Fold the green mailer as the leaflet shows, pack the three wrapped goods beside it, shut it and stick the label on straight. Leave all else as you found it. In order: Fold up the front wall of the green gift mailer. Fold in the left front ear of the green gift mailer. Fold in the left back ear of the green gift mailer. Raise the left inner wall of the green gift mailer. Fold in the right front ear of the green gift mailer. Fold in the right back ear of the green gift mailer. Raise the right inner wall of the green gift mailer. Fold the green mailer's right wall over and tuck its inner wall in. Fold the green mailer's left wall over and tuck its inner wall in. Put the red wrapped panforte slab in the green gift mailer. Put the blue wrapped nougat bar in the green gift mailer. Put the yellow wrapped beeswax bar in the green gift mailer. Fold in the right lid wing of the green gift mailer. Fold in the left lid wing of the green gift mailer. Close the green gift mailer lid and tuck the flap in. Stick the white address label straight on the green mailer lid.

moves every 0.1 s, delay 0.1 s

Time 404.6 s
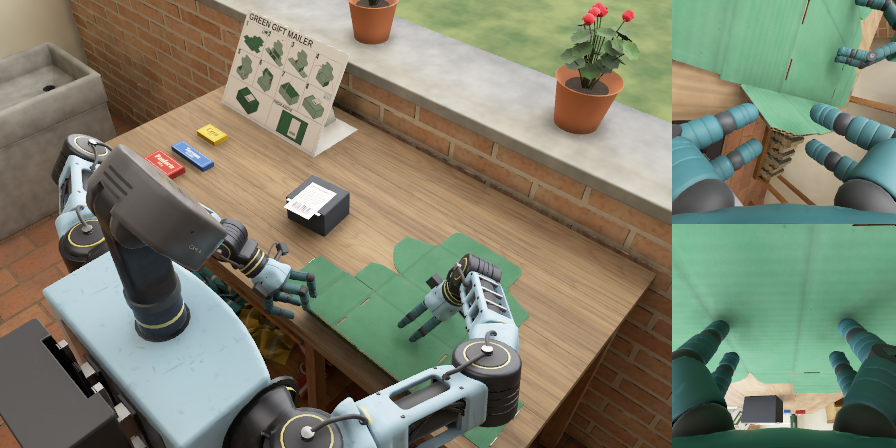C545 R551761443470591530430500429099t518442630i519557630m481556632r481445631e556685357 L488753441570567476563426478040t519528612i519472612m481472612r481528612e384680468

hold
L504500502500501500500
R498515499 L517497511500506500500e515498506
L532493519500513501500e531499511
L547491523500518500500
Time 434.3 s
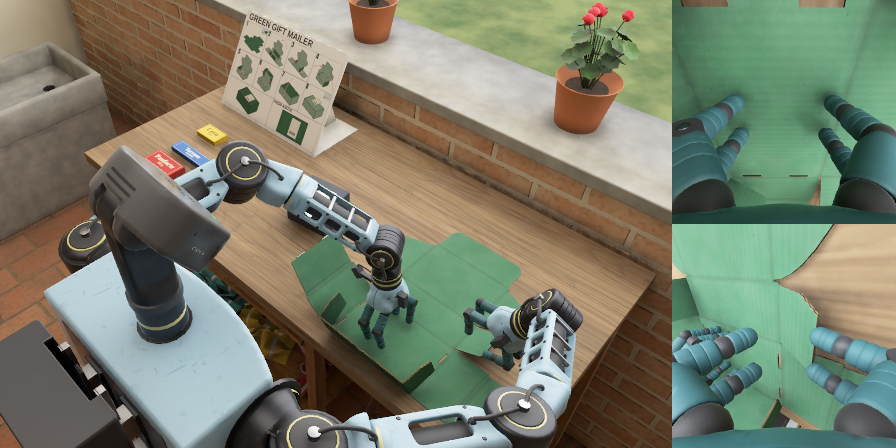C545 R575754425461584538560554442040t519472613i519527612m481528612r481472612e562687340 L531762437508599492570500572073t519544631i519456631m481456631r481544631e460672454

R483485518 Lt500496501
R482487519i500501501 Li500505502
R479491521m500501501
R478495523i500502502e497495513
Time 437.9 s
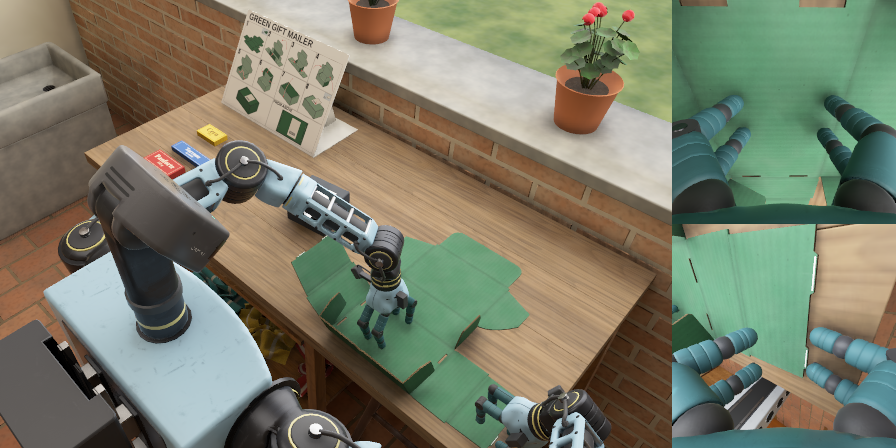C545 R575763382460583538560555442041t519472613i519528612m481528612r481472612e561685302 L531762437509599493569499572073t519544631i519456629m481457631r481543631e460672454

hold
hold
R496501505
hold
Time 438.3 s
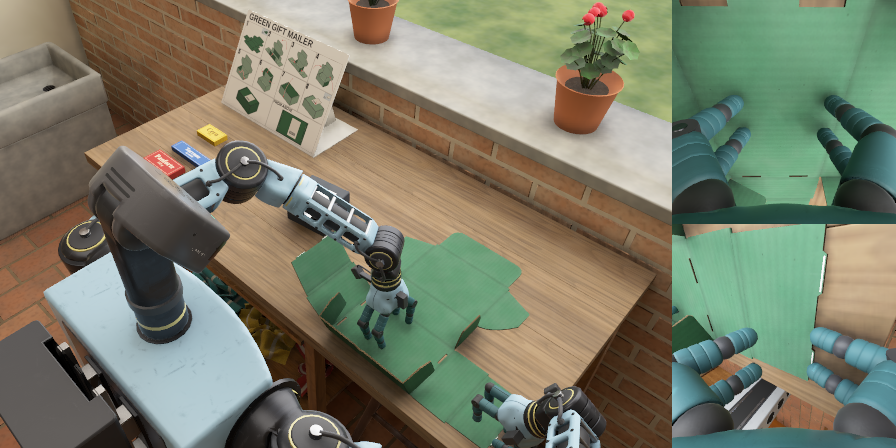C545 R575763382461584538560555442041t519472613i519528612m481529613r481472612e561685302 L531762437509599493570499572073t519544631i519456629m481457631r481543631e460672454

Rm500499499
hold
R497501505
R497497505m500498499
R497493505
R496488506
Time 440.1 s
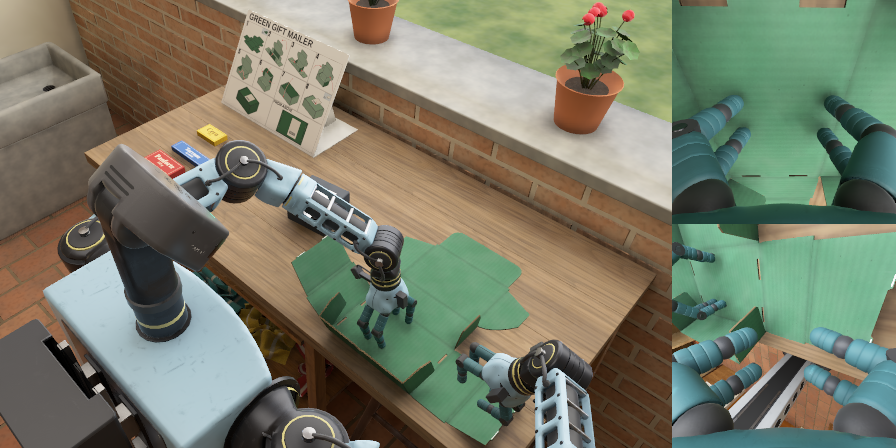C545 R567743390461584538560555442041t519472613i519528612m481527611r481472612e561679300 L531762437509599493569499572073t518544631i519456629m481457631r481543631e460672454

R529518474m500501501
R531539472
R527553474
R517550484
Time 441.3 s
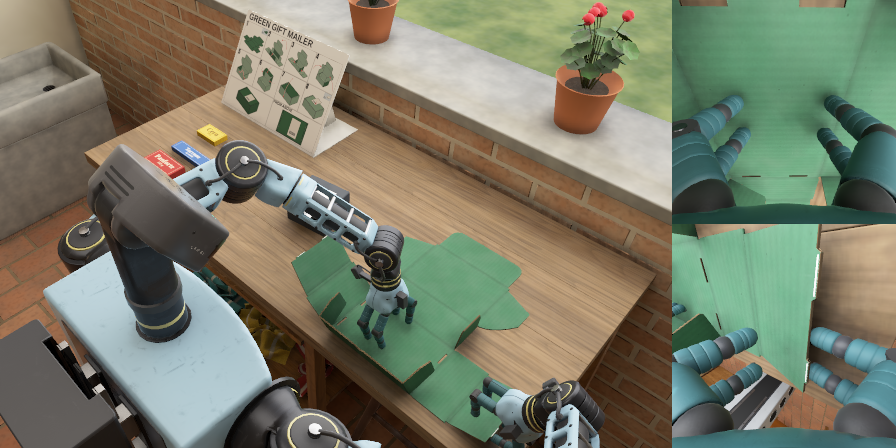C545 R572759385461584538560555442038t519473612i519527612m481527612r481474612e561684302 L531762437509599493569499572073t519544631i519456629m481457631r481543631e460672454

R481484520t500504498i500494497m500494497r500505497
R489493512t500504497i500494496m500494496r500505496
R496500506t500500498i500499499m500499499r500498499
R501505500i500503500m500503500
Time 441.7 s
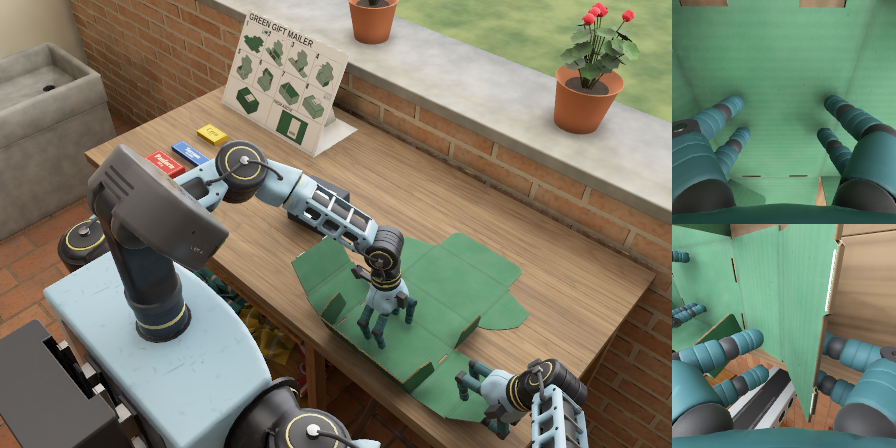C545 R567755390461584538560555442026t519478609i519520609m481520609r481480608e562683303 L531762437509599493569499572073t519544631i519456629m481457631r481543631e460672454

R504507498t500501500i500503501m500503501r500498501
R505508497t500501500
R505508497
Rm500499500r500501500
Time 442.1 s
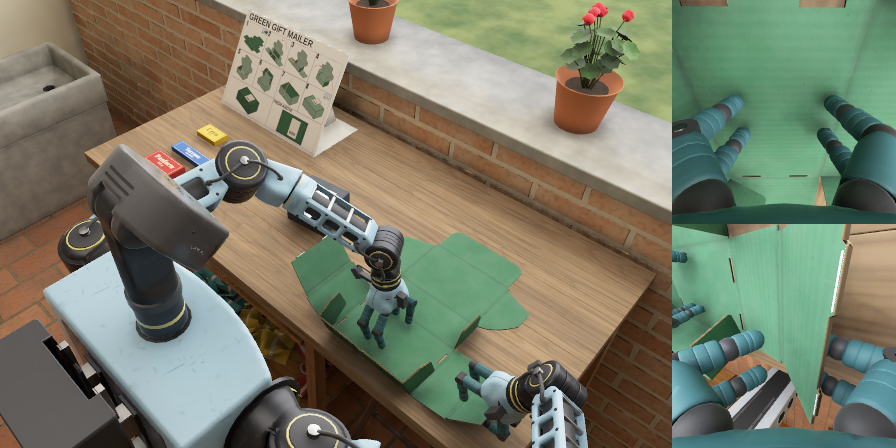C545 R568757389460583538560555442029t519478609i519523609m481523609r481477609e562684303 L531762437509599493569499572073t519544631i519456629m481457631r481543631e460672454

Ri500499500
hold
Rt500505500i500495500m500495500r500505500
Ri500495500m500495500
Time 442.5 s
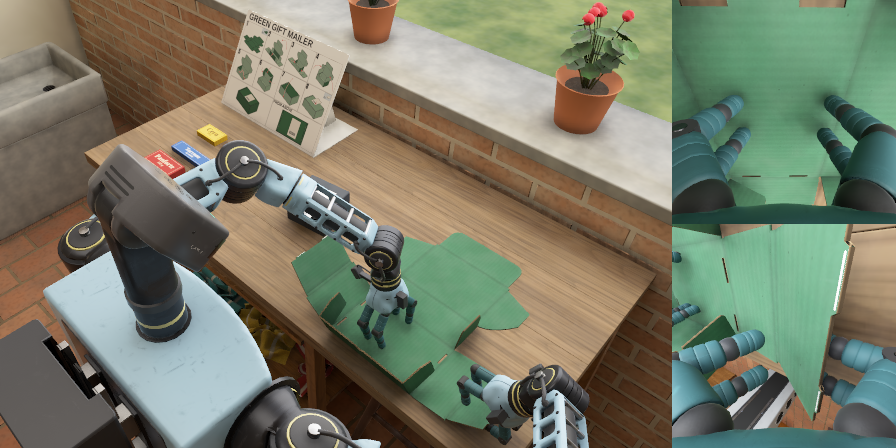C545 R568757389460583538560555442025t519480609i519521610m481521610r481480609e562684303 L531762437509599493569499572073t519544631i519456629m481457631r481543631e460672454

Rt500505500i500495499m500497499r500505500
Rt500505500i500500499m500501499r500505500
Rt500505500r500505500
Rt500505500m500502500r500505500
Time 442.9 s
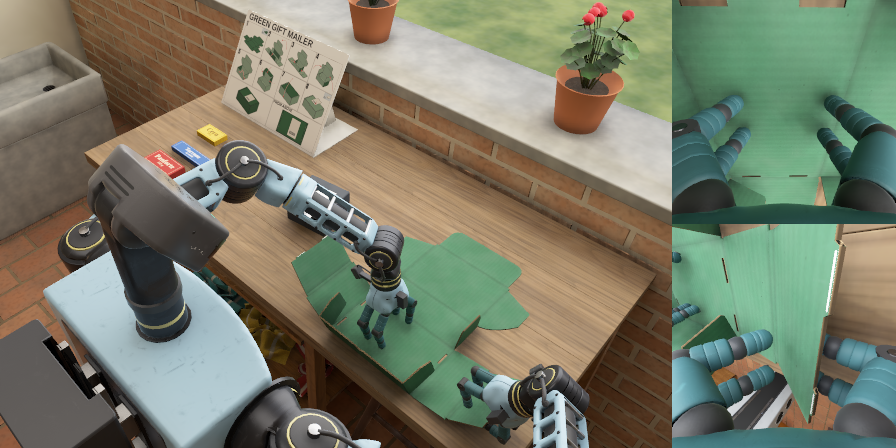C545 R568757389460583538560555442018t519486609i519520609m481520609r481485609e562684303 L531762437509599493569499572073t519544631i519456629m481457631r481543631e460672454

Rt500505500r500505500
Rt500505500r500505500
Rt500505500r500505500
Rt500505500r500505500
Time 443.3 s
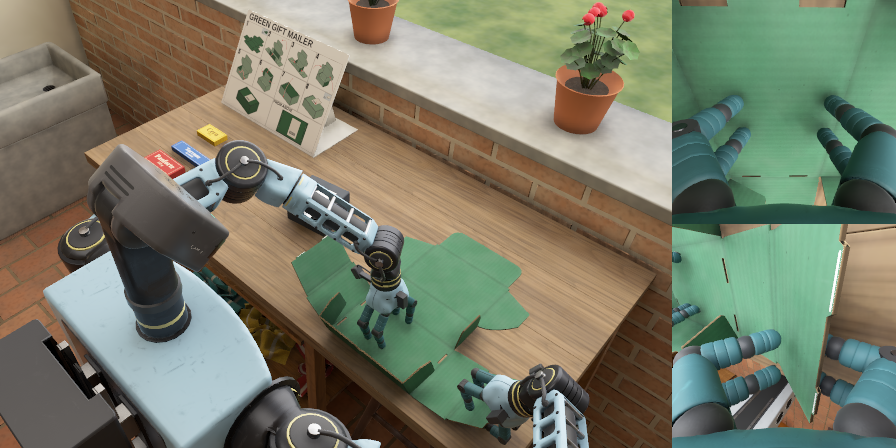C545 R568757389460583538560555442012t519493609i519520609m481521609r481491609e562684303 L531762437509599493569499572073t519544631i519456629m481457631r481543631e460672454

Rt500504500r500505500
Rt500500499i500497499m500497499r500501499
Rt500502497i500492496m500492496r500505495
Rt500505494i500486491m500486491r500509491
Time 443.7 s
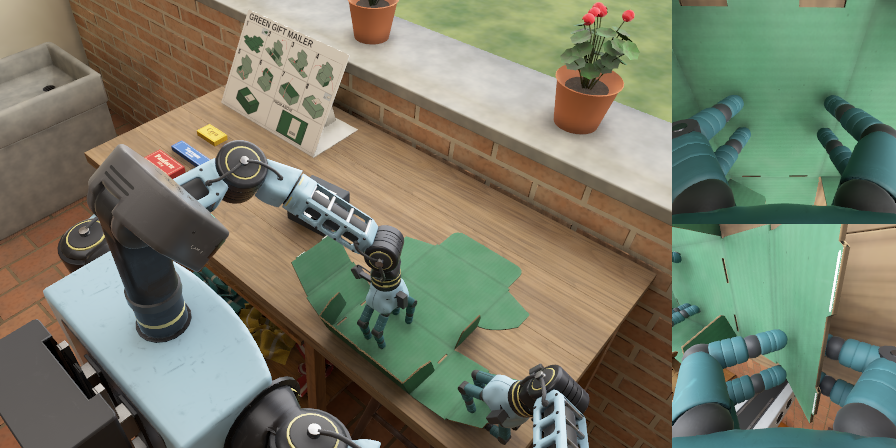C545 R568757389460583538560555442008t519495608i519518608m481519608r481495608e562684303 L531762437509599493569499572073t519544631i519456629m481457631r481543631e460672454

Rt500508493i500484489m500484489r500512489
Rt500506495i500489492m500489492r500509492
Rt500507496i500489493m500489494r500511492
Rm500490494
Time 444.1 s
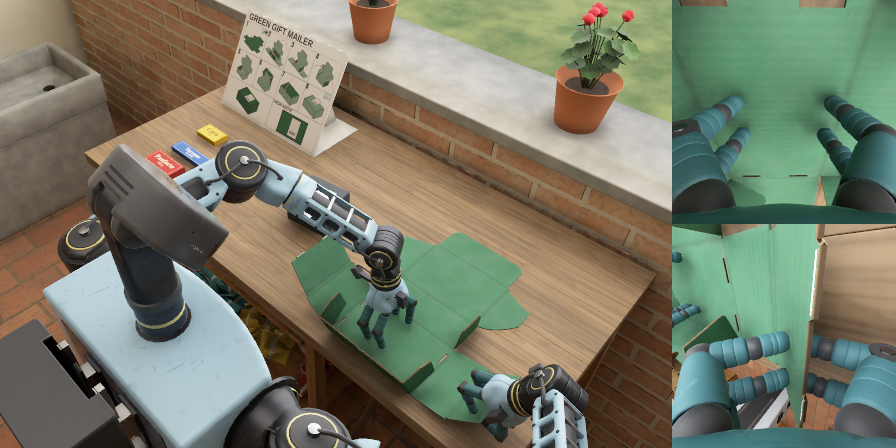C545 R568757389460583538560555442000t519498605i519512605m481512605r481498605e562684303 L531762437509599493569499572073t518544631i519456629m481457631r481543631e460672454

hold
hold
Rm500490492r500511490
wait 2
R499487505496500496500e502490502
R497473509493500493500
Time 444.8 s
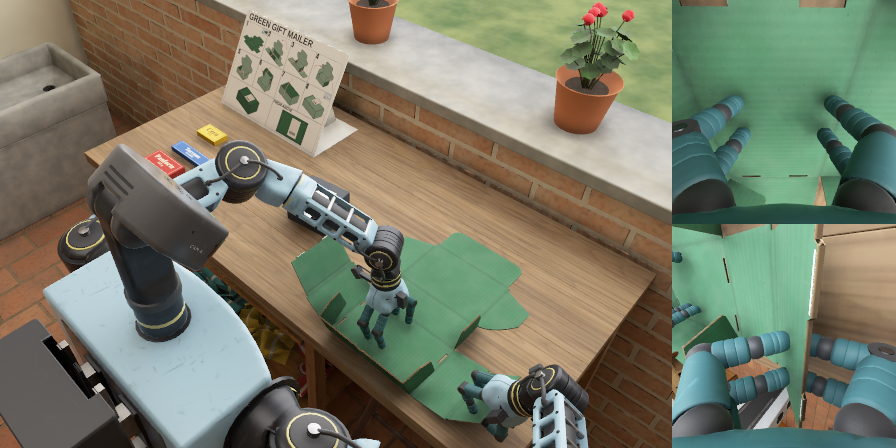C545 R568756389461584537561554441000t519498606i519512606m481512606r481498606e562684303 L531762437509599493569499572073t519544631i519456629m481457631r481543631e460672454

R491462515490500490500
R485460520488500488500
R479461525485499485500
R473464530482499482500
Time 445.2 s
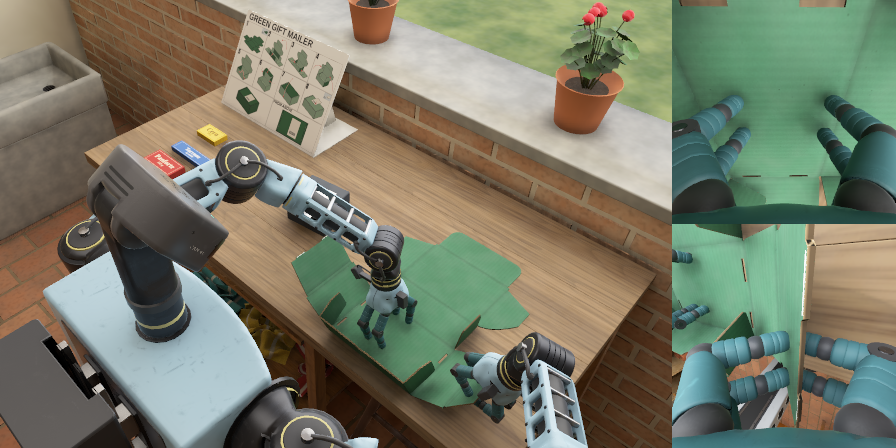C545 R563745394473593526567538436000t519498606i519512606m481512606r481499606e563678306 L531762437509599493569499572073t519544631i519456629m481457631r481543631e460672454

R469469535480500479500
R465474538479500478500
R464482539480500478500
R466489537482500480500
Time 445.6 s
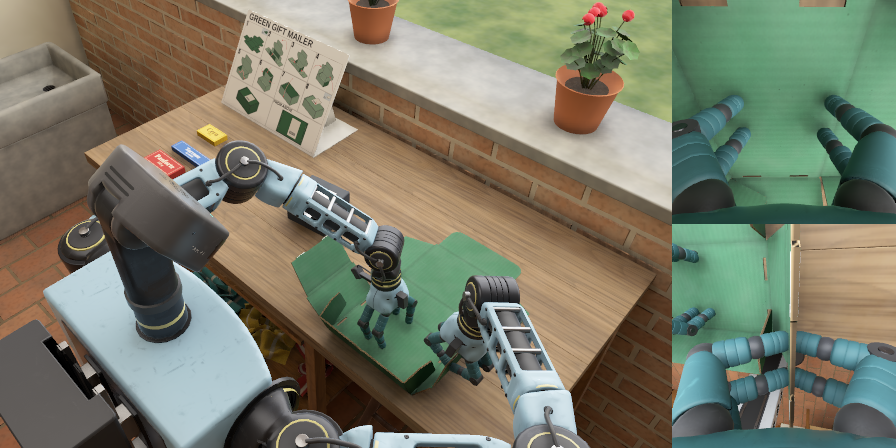C545 R554738403492599507572511431000t519498606i519512606m481512606r481499606e565672325 L531762437509599493569499572073t519545631i519456629m481457631r481543631e460672454

R474494529487500486500
R486497517494500493500
R509500495504500504500e502498484
R530503474513500514500
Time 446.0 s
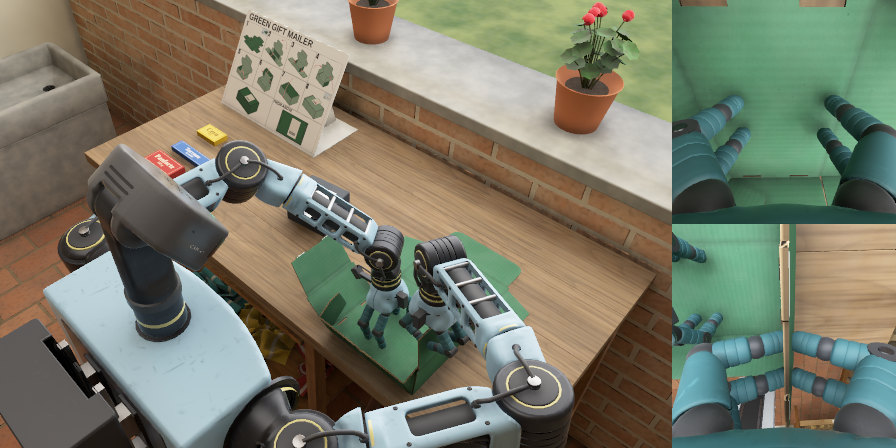C545 R548737409502600498572497431000t519498607i519511606m481512605r481499606e564670337 L531762437509599493569499572073t519545631i519456629m481457631r481543631e460672454

R544510461519500520500t500507494m500491494r500511489
R546517459521500522500t500505495i500493495m500493495r500509491
R535516469517500517500t500502499i500497499m500498499r500503498
R522511481t500499500i500501500m500501500r500499500
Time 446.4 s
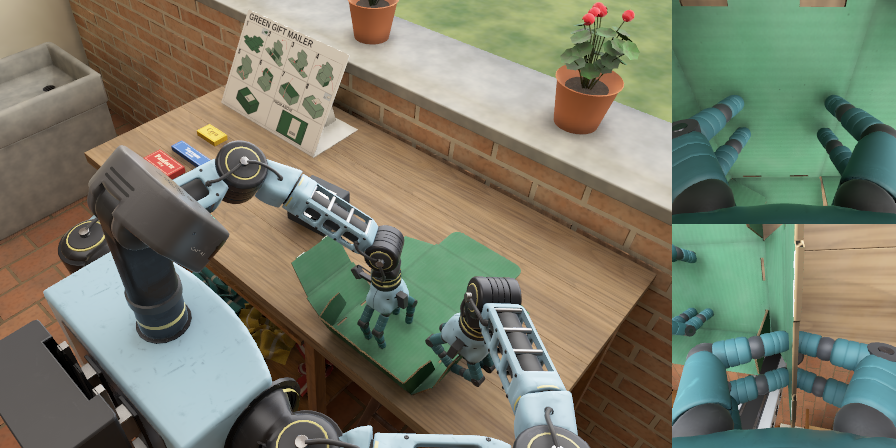C545 R560741397481597517570526433000t519498607i519512606m481513606r481499606e565675314 L531762437509599493569499572073t519545631i519456629m481457631r481543631e460672454

R512506491506500505500t500497500i500503499m500503499r500497500
R507503496t500500499i500500498m500499498r500500499
R504503497502500502500t500498499i500501499m500501499r500498499
R503504498501500502500t500493500i500505500m500505500r500492500
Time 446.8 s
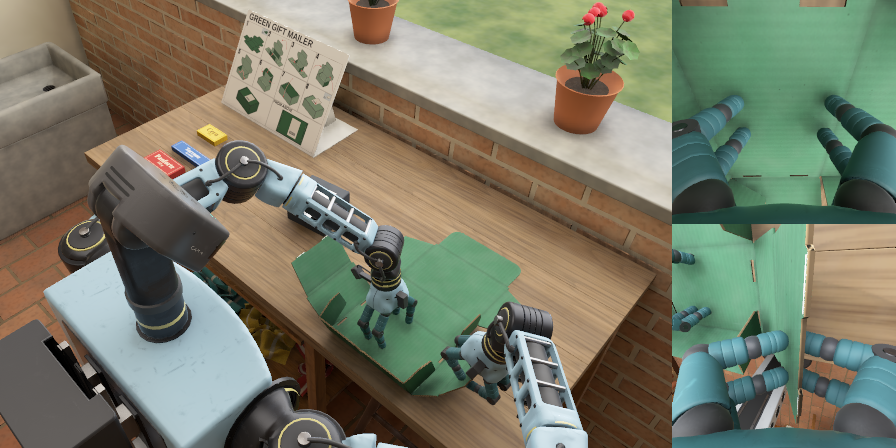C545 R563743395476594523568533435003t519495607i519515606m481515606r481496607e564676309 L531762437509599493569499572073t519545631i519456629m481457631r481543631e460672454

R503504498501500502500t500486501i500510502m500510502r500485501
R504502498501500502500t500489502i500508502m500508502r500489502
R507492495t500492502i500504502m500506503r500492502
R510480492501500501500t500496501i500500501m500504502r500495501
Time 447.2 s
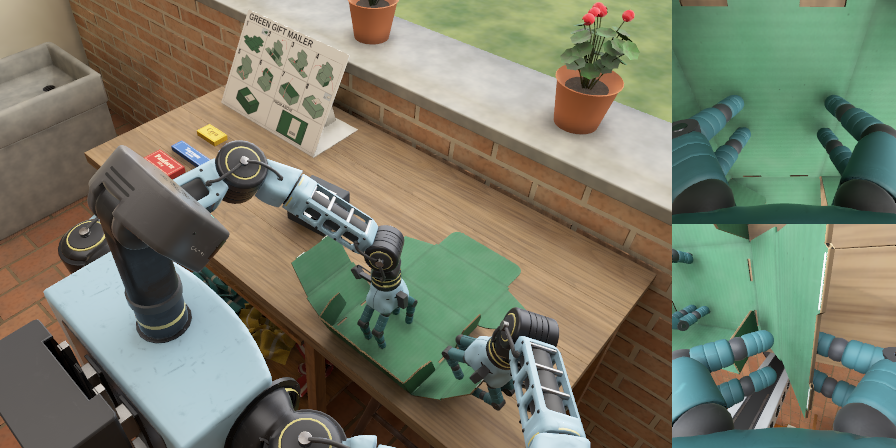C545 R564743394475594524568535435023t519483608i519522608m481523608r481484608e563677308 L531762437509599493569499572073t519545631i519456629m481457631r481543631e460672454

R513471489501500501500i500497501m500501501
R513469489501500501500m500497500
R510477492m500495500
hold
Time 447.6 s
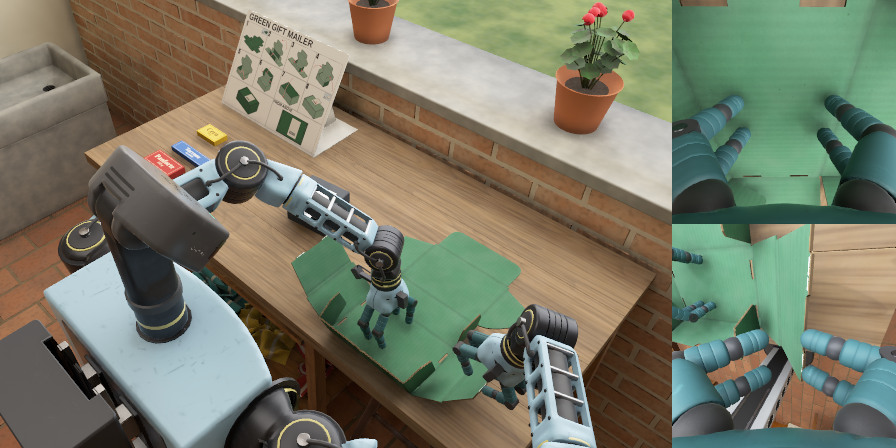C545 R568734390474593525567536435023t519481609i519520609m481522609r481481609e562675303 L531762437509599493569499572073t519545631i519456629m481457631r481543631e460672454

R502495499
hold
hold
hold
hold
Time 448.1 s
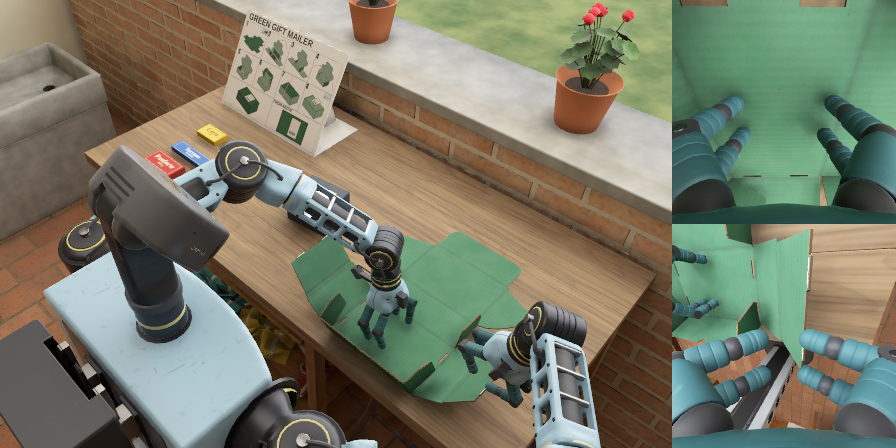C545 R568732389474593525567536435023t519481609i519519609m481520609r481480609e562675303 L531762437509599493569499572073t519545631i519456629m481457631r481543631e460672454

hold
R500501503
R501501504
hold
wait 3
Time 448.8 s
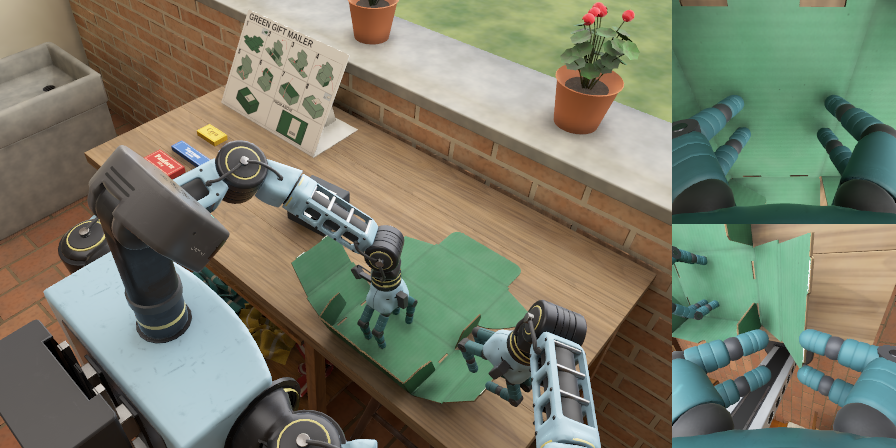C545 R569733390474593525567536435023t519481609i519519609m481520609r481480609e562675304 L531762437509599493569499572073t519545631i519456629m481457631r481543631e460672454

R504502521495500497500
R509503540489499494500
R513504557484499490500e511491580
R514505563482498489500e504490591
R514507565483499488500e494490593
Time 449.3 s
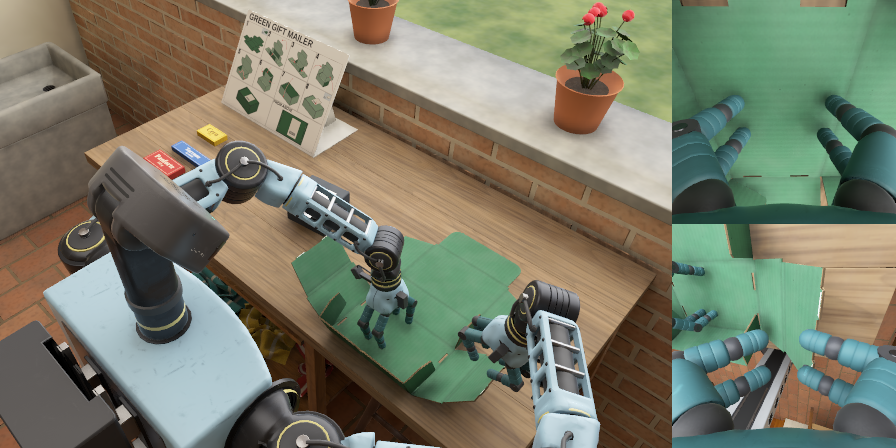C545 R571733401479597514570525433023t519481609i519519609m481520609r481480609e565673323 L531762437509599493569499572073t519545631i519456629m481457631r481543631e460672454

R512511564484499488500e484496594
R507519560488499490500e478507586
R501528556492499493500e472516575
R496538551e469524566
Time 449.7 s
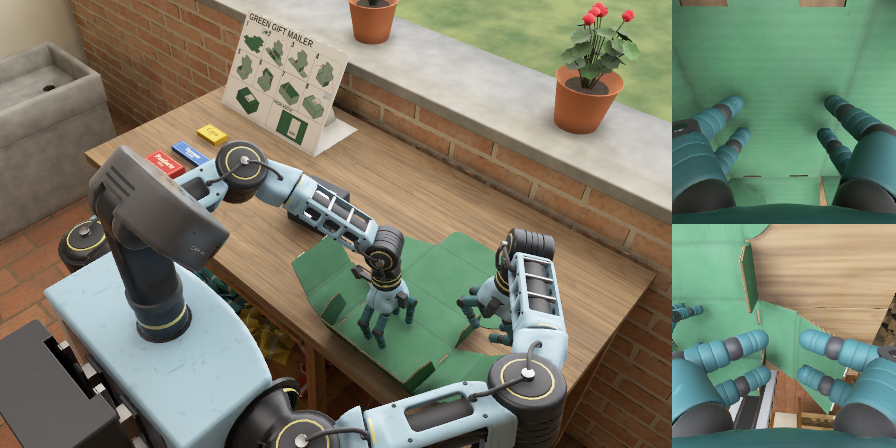C545 R575739421489599497572506431023t519481609i519519609m481520609r481480609e560674351 L531762437509599493569499572073t519545631i519456629m481457631r481543631e460672454

R493542545498500497500e465526557
R494533532
hold
hold
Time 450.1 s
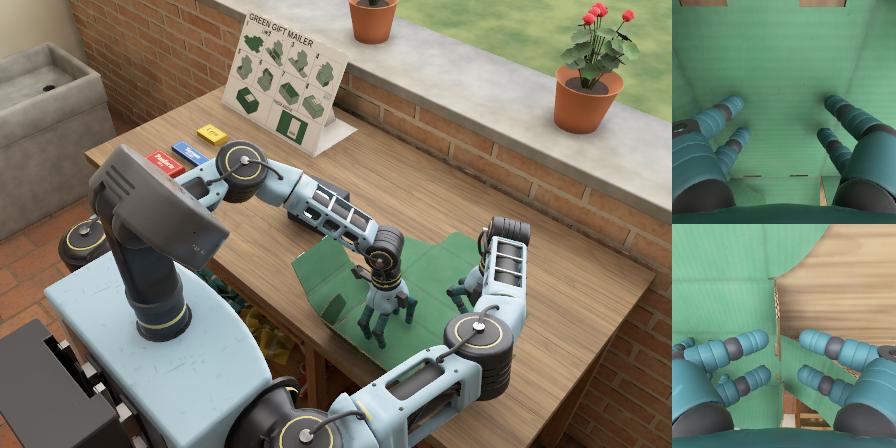C545 R573749432491599494572503431023t519481609i519519609m481520609r481480609e550681366 L531762437509599493569499572073t519545631i519456629m481457631r481543631e460672454

hold
R500502502
hold
R500503501
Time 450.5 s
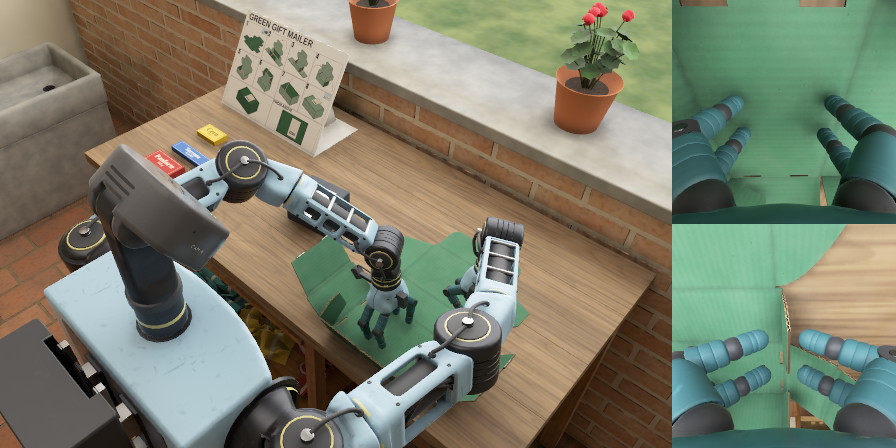C545 R573750433492600495572503431023t519481609i519519609m481520609r481480609e550681366 L531762437509599493569499572073t519545631i519456629m481457631r481543631e460672454

R500511502t500502499i500497499m500497499r500503499
R500520502t500504500i500496500m500496500r500504500
R500527503t500502499i500496498m500497498r500503498
R499529503t500506497i500491495m500491495r500509495
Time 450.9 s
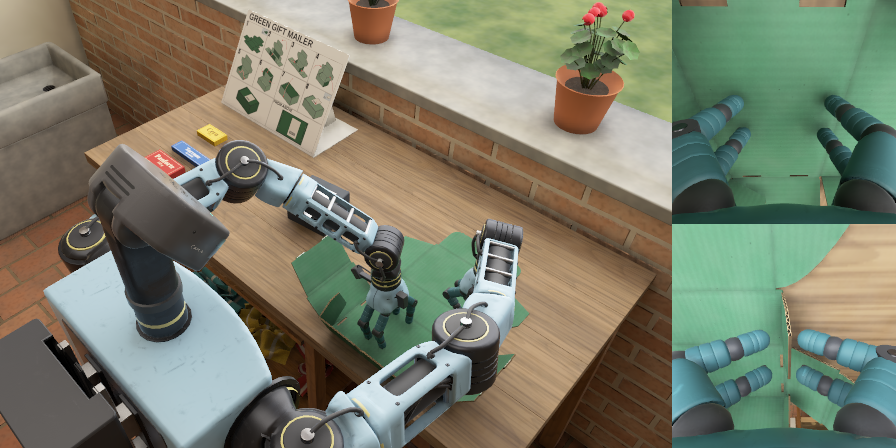C545 R573753433492600495572503431018t519483608i519517608m481517608r481483608e548683368 L531762437509599493569499572073t519545631i519456629m481457631r481543631e460672454

R499523503t500501499i500498499m500498499r500502499
Rt500504498i500494497m500494497r500506497
Rt500500501i500500502m500500502r500500502
Rt500499502i500503503m500502503r500498503
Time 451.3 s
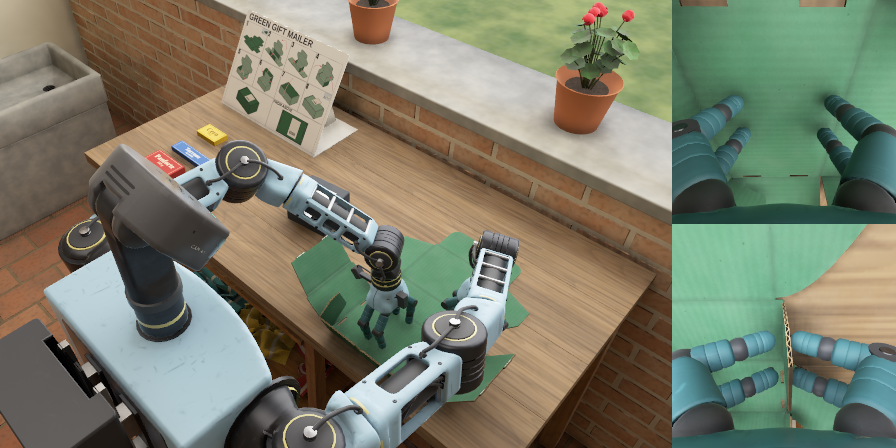C545 R573760434492600495572503431009t519487606i519511606m481512606r481488605e546687370 L531762437509599493569499572073t519545631i519456629m481457631r481543631e460672454

Rt500500501i500500501m500500501r500500501
Rt500504498i500494497m500495497r500505497
Rt500500501i500501501m500501501r500499501
Rt500501500i500498500m500498500r500502500
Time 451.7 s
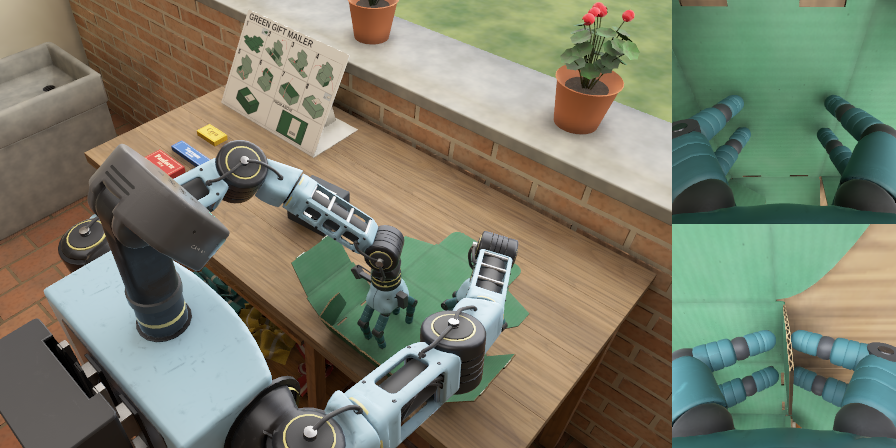C545 R573760434492600495572503431006t519488607i519510606m481510606r481490606e546687370 L531762437509599493569499572073t519545631i519456629m481457631r481543631e460672454

Rt500504498i500494497m500494497r500506497
Rt500508495i500488492m500488492r500512492
Rt500508495i500489492m500488492r500511492
Ri500490493m500490493r500511493
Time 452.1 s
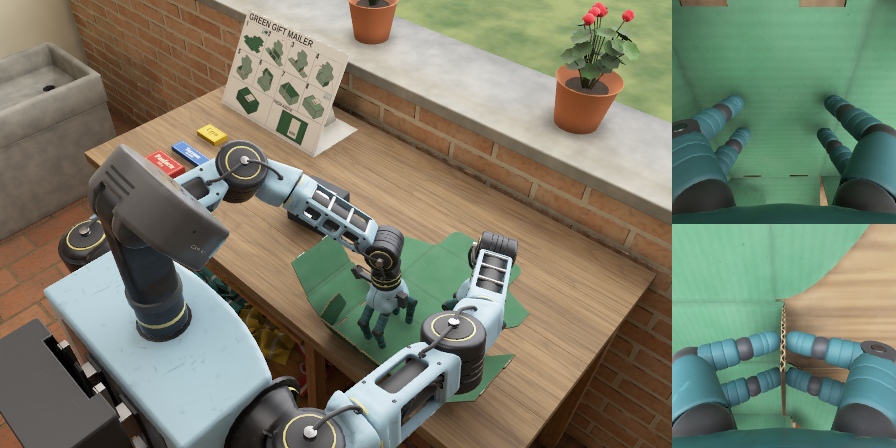C545 R573760434492600495572503431000t519492605i519506605m481507605r481493605e546687370 L531762437509599493569499572073t519545631i519456629m481457631r481543631e460672454

Rt500505497i500490493r500511492
R501499501501500499500
R500497499506500494500i500491492
R498494497511500489500m500490492
R495492495516500485500t500505496i500490491
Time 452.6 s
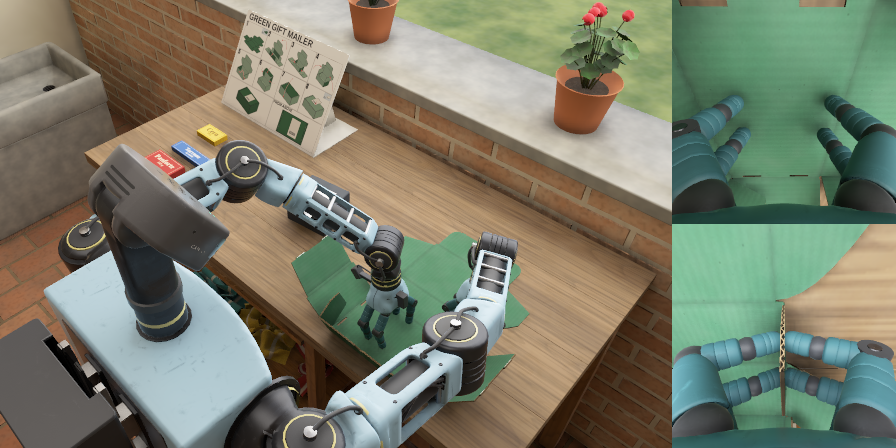C545 R573760434495600498572502431000t519492606i519506606m481506605r481493606e551685364 L531762437509599493569499572073t519545631i519456629m481457631r481543631e460672454

R493491493518499483500
R492491493519499483500
R491492493519499483500
R490493492520499483500
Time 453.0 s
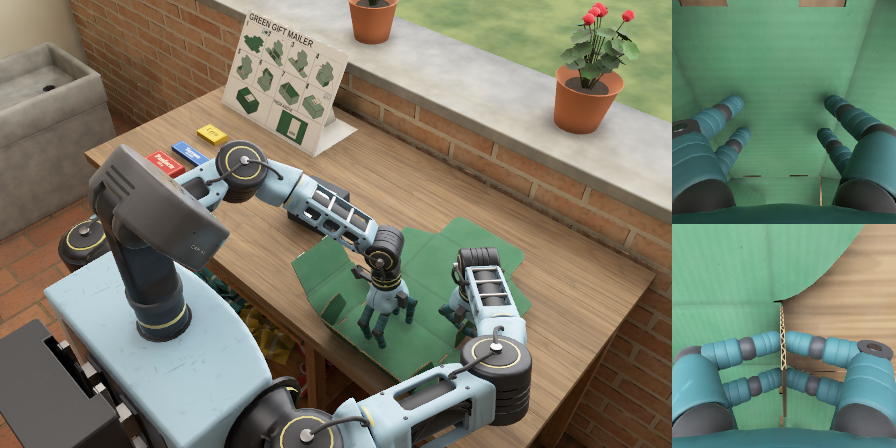C545 R572757432514598516573501431000t519492606i519506606m481506605r481493605e560678350 L531762437509599493569499572073t519545631i519456629m481457631r481543631e460672454

R489494492520499483500
R489495492520499483500
R489497492519499482500
R489498492519499482500
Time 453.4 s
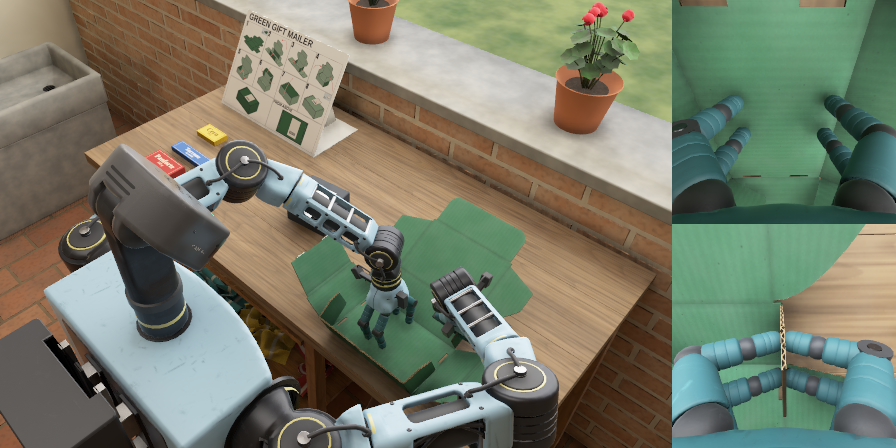C545 R570755430533586538573502432000t519492606i519506606m481506605r481493605e563677340 L531762437509599493569499572073t519545631i519456629m481457631r481543631e460672454

R489499492518500483500m500491493
R492500494514500487500
hold
hold
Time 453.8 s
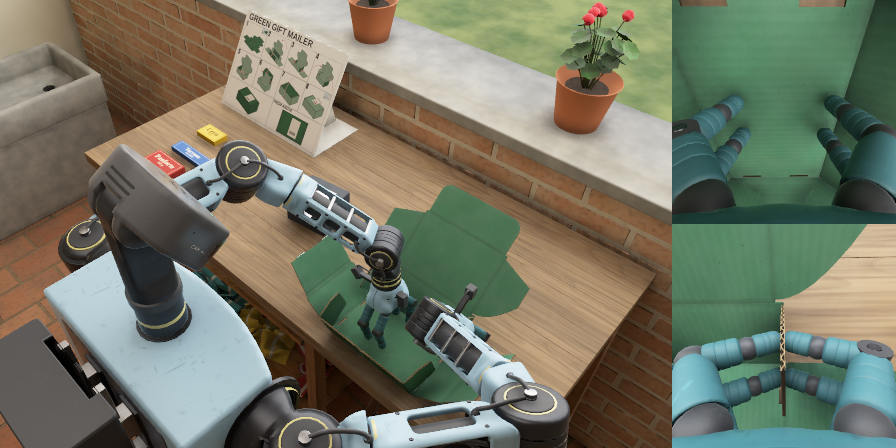C545 R567753428544574551574502432000t519492606i519506606m481506605r481493605e564680335 L531762437509599493569499572073t519544631i519456629m481457631r481543631e460672454

hold
hold
hold
L496496502497505499500t500497500i500504501m500503498r500497498
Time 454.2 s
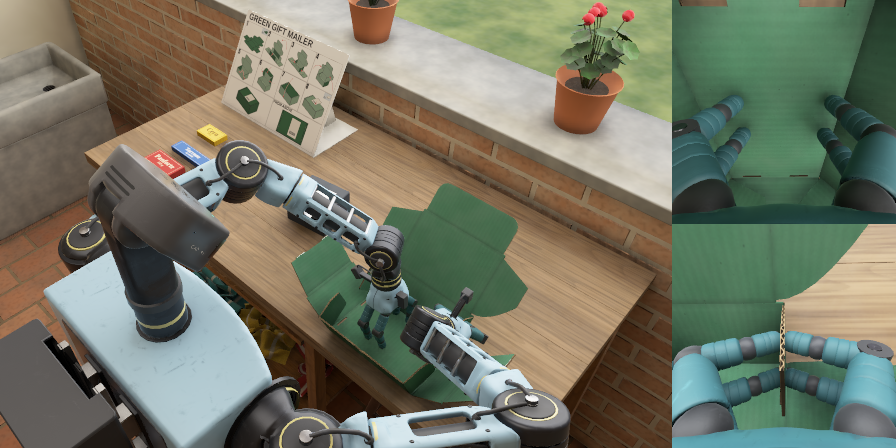C545 R567753428546572552574502432000t519492606i519506606m481506605r481493605e564680335 L531762437509599493569499572073t519544631i519456629m481457631r481543631e460672454

L494479504497509499500t500493500i500511501m500510498r500490498
L492468507497516499500t500484499i500522498m500521495r500479496
L491461508498521498500t500478497i500533493m500531491r500469492
L489464508499524499500t500480495i500530491m500529490r500471490
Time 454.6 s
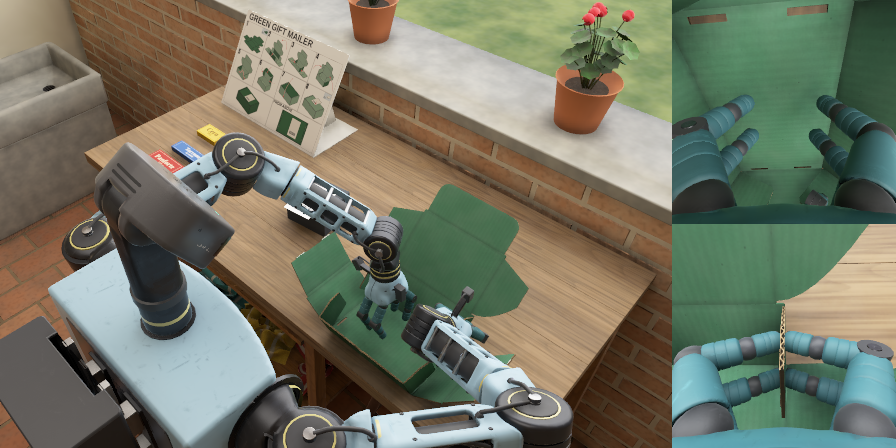C545 R567753428545572552574502432000t519492606i519506606m481506605r481493605e564680334 L530755439509599490578500562039t519530630i519475628m481476627r481524628e456668457

L491472508500522499500t500509492i500487492m500487493r500513492
Lt500515492i500477494m500477496
Lt500509491i500480493m500480495r500520494
Ri500490490m500491494 L498498501500503500500t500505496i500489497m500489498r500511498
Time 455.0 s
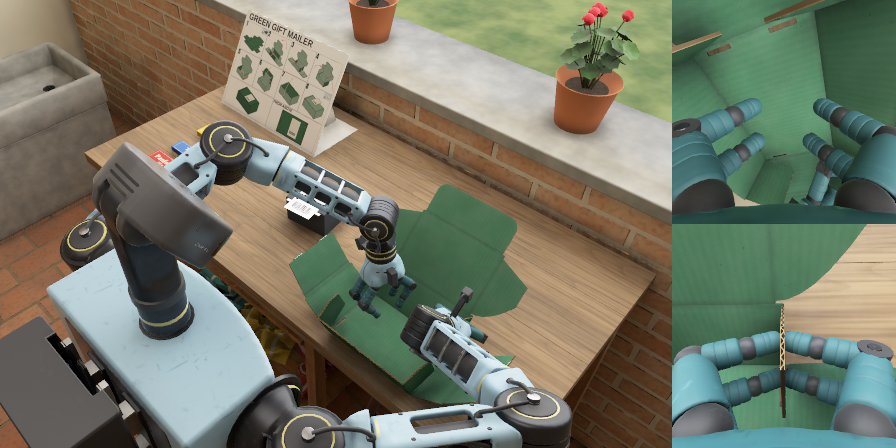C545 R567753428545572552574502433000t519492606i519506606m481506605r481493605e564680334 L528748441508599488588499547052t519535620i519467620m481468620r481533620e453666459

hold
Lt500503501i500497501
hold
R499499500500500500500
hold
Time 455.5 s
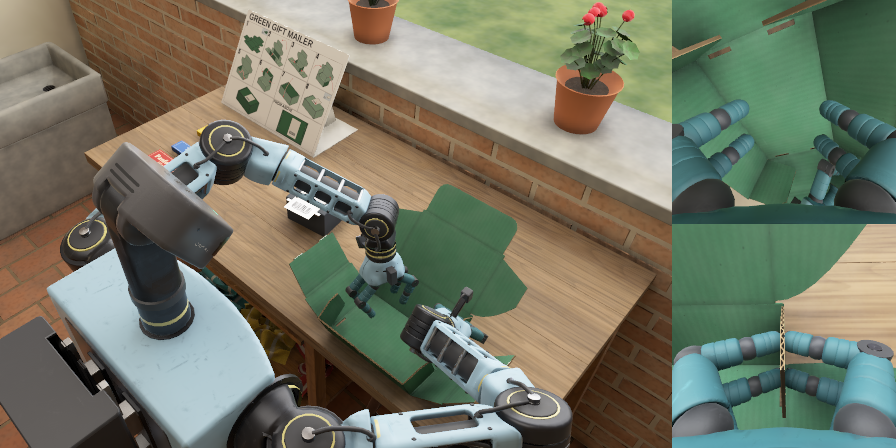C545 R567753428545572552574502433000t519492606i519506606m481506605r481493605e564680334 L528748441507599488589499546059t519537619i519463619m481463620r481537620e453666459

hold
hold
hold
R499501498501500498500 L497497500500501500500
R498501497 L495494500500504500500t500497499i500502499m500502499r500498499
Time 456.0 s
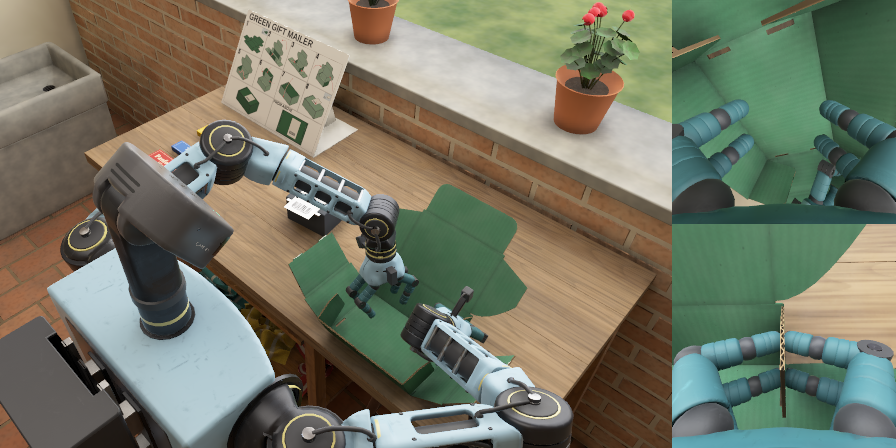C545 R567753428545573552574502432000t519492606i519506606m481506605r481493605e564680334 L528748441507599488589499546059t519537619i519463620m481463620r481537620e453666459

R498501497501499498500 L493487504500512499500t500496499i500506499m500506499r500494499
L492483508500519499500t500494495i500507494m500507494r500493494
Rr500510493 L492481513500527499500t500497499i500505499m500505499r500495499
L493482516500531499500t500493497i500511496m500511496r500489496
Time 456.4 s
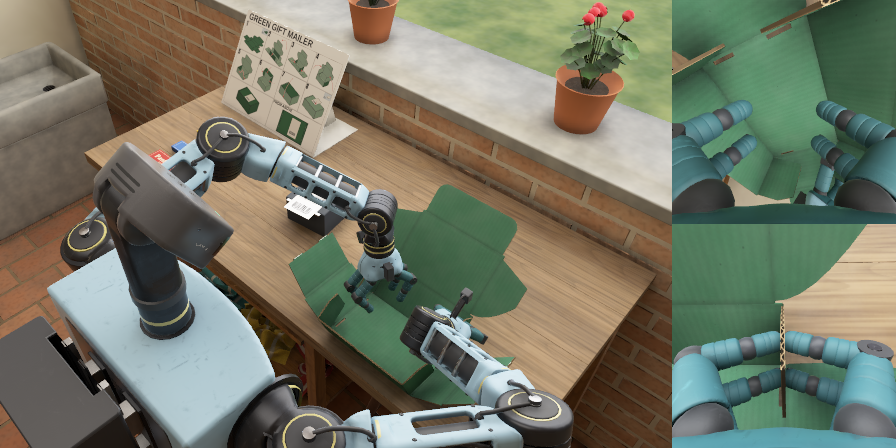C545 R567753427545572552574502433000t519492606i519506606m481506605r481493605e564680333 L526744443506599487595498530047t519532616i519469616m481469616r481531616e450664461

L494485520500535499500t500499499i500501499m500500499r500499499
L495489521500537499500t500495498i500507497m500506497r500494497
L496492524500540499500t500498496i500499496m500499496r500501496
L497495525500541499500t500498496i500500496m500501496r500500496
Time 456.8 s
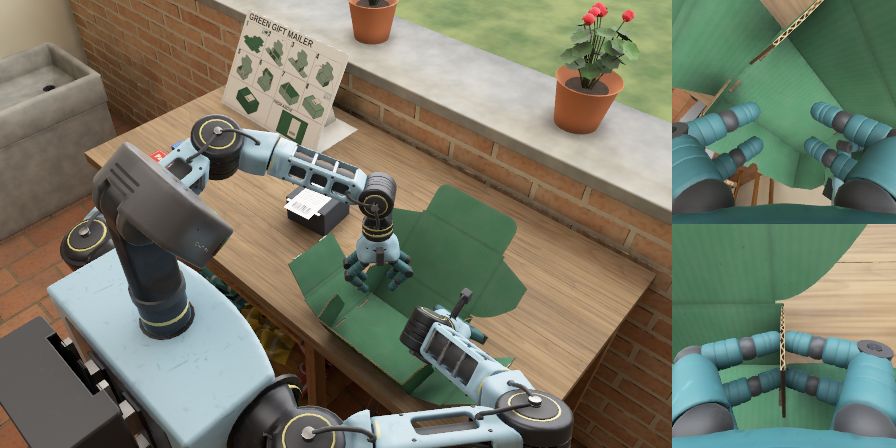C545 R567753427545572552574502433000t519492606i519506606m481506605r481493605e564680333 L524740448502599485600497497038t519528615i519474614m481474615r481526615e449666462

R499500499501500499500 L497496527500542499500i500499497r500501497
L497497527500543499500t500499497i500501497m500501497r500499497
L497497527500543499500t500498498i500502498m500502498r500498498
Ri500490489 L497497525500541499500t500497498i500503498m500502498r500497498
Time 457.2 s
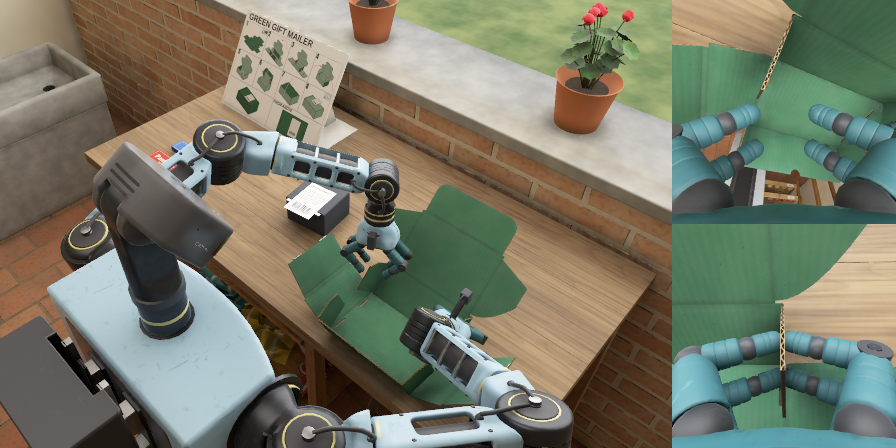C545 R567753427546572553574502433000t519492606i519506606m481506605r481493605e564680333 L524739457497599485588496453036t519526610i519474610m481474611r481526610e451669461

L498498518500530499500t500496499i500503499m500503499r500496499
L498498510500518499500t500496498i500505497m500505497r500495497
Lt500498500i500502500m500502500r500498500
hold
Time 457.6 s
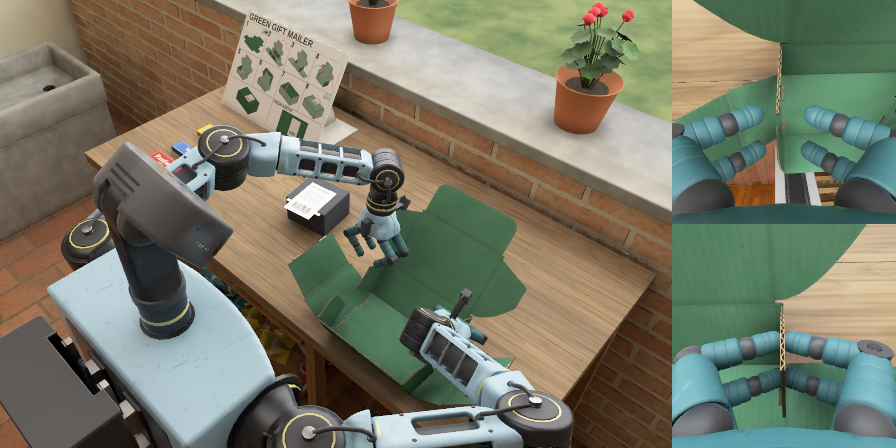C545 R567753427546572553574502433000t519492606i519506606m481506605r481493605e564680333 L523738462493599486569495428028t519522608i519478608m481478608r481522608e452670460

hold
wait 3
L498499499
L497499499
L497498499
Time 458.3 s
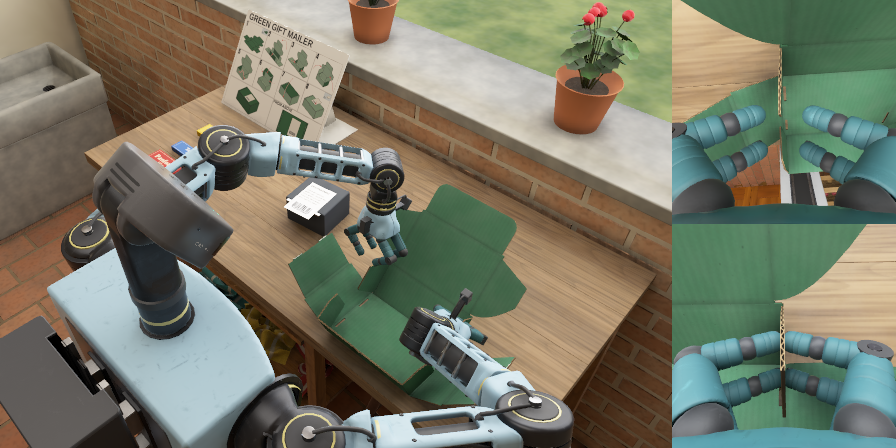C545 R567753427546572553574502433000t519492606i519506606m481506605r481493605e564680333 L523738462493599487568495427028t519522609i519478609m481478609r481522609e452670461

L497499499
hold
hold
hold
